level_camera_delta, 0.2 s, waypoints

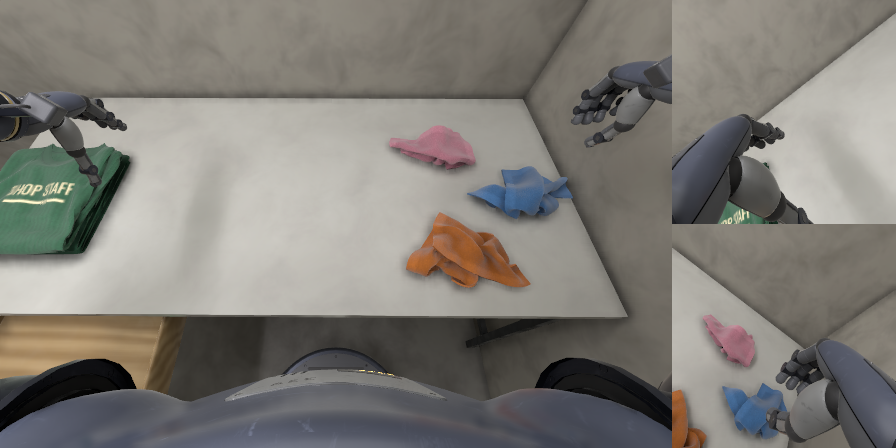R 401 324 362, 0 100 9, 1 -9 100, 30, tips 15 25 124, 21 69 125, 4 70 125, -12 70 121, -28 72 109. L -388 362 353, 0 100 9, 0 9 -100, 96, tips 15 13 123, 21 -103 125, 4 -106 125, -13 -107 122, -28 -104 102. Base. Head 0 60. Camera 1476, 0 87 50, 100 0 0

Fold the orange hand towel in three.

R500499500501499500500t500500500l500500500 L499499499501500499500t500499500i500497500m500500500r500500500l500500500 B503500490 E498498
